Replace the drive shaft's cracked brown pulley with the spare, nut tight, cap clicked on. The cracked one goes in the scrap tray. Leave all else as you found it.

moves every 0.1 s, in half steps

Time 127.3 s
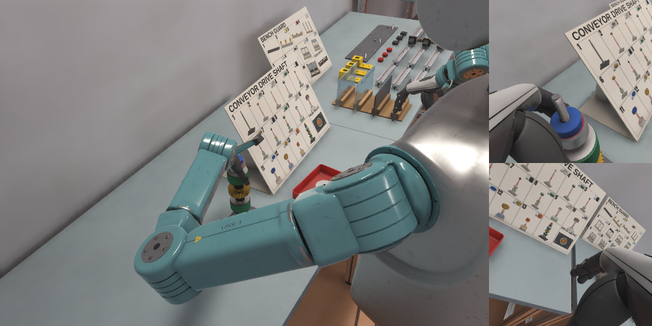C537 R607655499500600500446500584096t515488623i521606624m504606625e691596462 L485663458536591522552500415066t515494624i524413626m506413626e465623355

L490496495
L474490486
L455488470498496501500t500494500i499504500m500505500e487474468
L438494454494486506500i499510500e485470455
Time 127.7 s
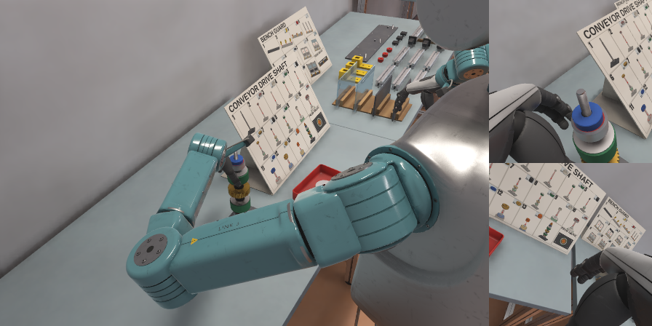C537 R607655499500600500446500584096t515488623i521606624m504606625e691595462 L478662454534591522554500416061t515491624i524415626m506415626e463621351

L434514445490472514500m500505500
L442542442482458521500t500496500i500504500m500505500
L457562447476450522500t500496500i500502500m500505500
L472572456474446522500t500496500
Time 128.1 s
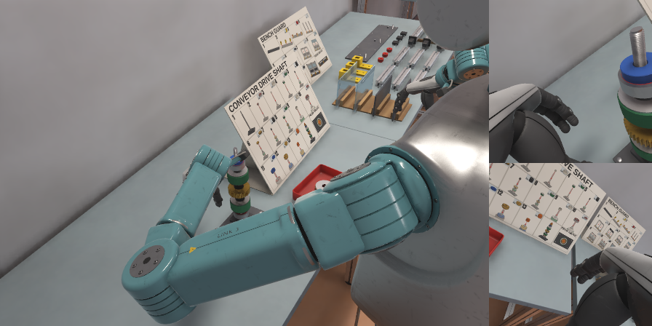C537 R607655499500600500446500584096t515488623i521606624m504606625e691595462 L466671442515597516577499437049t515486624i523422626m506422626e463620346

L483582463474446522500i500502499m500502499
L491594463474448519500t500492499i500505499m500505498
L495588466477460512500t500499500i501500500m500500499
L492568472485474507500i500498500m500499500e517526520
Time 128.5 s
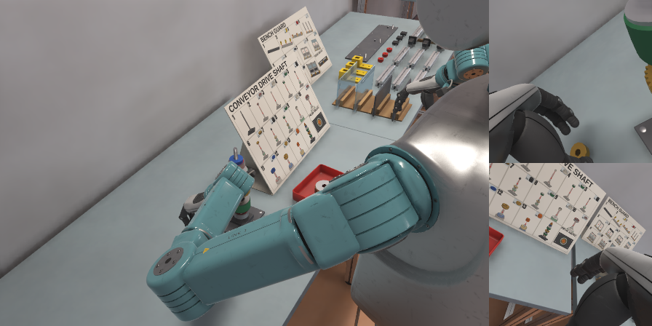C537 R607655499500600500446500584096t515488623i521606624m504606625e691596462 L463689434501600502594500465042t515482624i524425625m506424624e469631353

L493540481490488504500m500498501
L496518490497496502500i500499500
hold
hold
